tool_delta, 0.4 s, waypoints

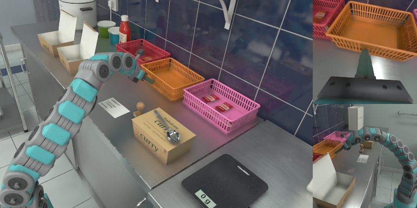R 19 594 1033, 54 64 54, 70 1 -71, 0. Camera 1535, 4 57 82, 100 -8 0

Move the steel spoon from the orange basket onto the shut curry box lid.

R520502522498503500501
